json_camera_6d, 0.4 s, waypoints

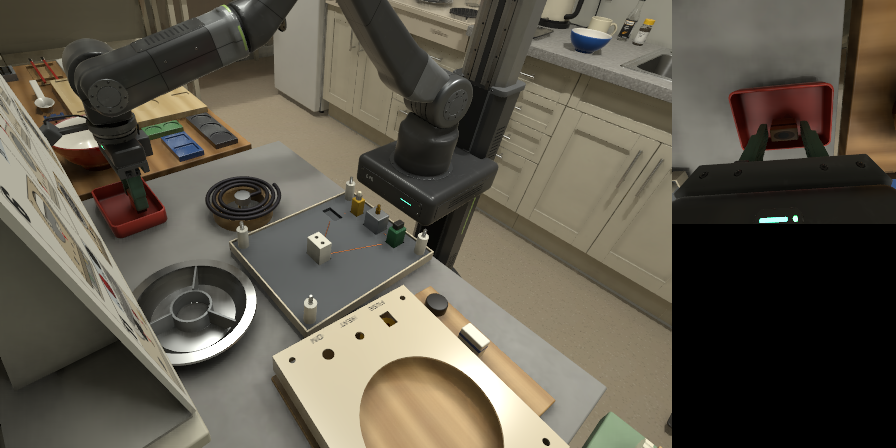R -364 -52 717, -7 76 65, -63 -53 56, 46. Base. Camera 1345, 8 -76 -65
{"arm": {"position": [-0.364, -0.052, 0.717], "rotation": [-0.770, 0.371, -0.519, -0.634, -0.535, 0.558], "gripper": 0.046}, "base": [0.000, 0.000, 0.000]}

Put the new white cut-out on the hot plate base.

{"arm": {"position": [-0.359, -0.080, 0.691], "rotation": [-0.770, 0.371, -0.519, -0.634, -0.539, 0.554], "gripper": 0.046}, "base": [0.000, 0.000, -0.001]}
